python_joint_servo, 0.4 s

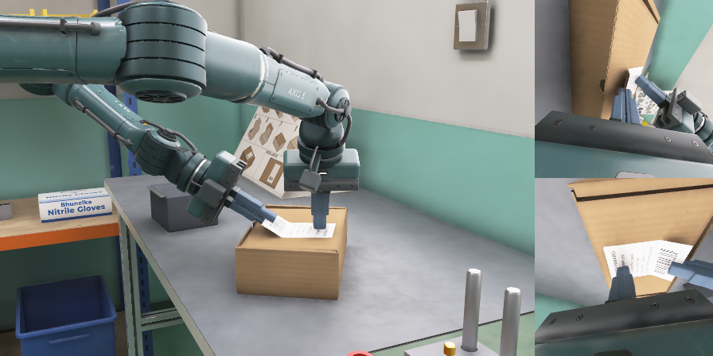R joints 89 40 -106 60 111 -57 -37, 631 -277 88, 24 28 -93, -77 64 -1, 0. L joints 85 -9 -119 65 21 -22 0, 570 -219 90, 58 -64 -50, 34 -37 87, 0. Torso joints 339. Base. Camera 39 -926 358, 59 78 -22, 80 -60 -1
right.servo_j([1.552, 0.693, -1.845, 1.043, 1.929, -0.998, -0.641])
right.gripper.move(0.000)
left.servo_j([1.488, -0.155, -2.078, 1.129, 0.364, -0.380, -0.006])
left.gripper.move(0.000)
torso.move(0.339)
base.move(0.000, 0.000, 0.000)

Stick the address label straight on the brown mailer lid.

right.servo_j([1.543, 0.681, -1.848, 1.027, 1.928, -1.001, -0.644])
left.servo_j([1.503, -0.147, -2.070, 1.149, 0.372, -0.385, -0.005])
left.gripper.move(0.013)
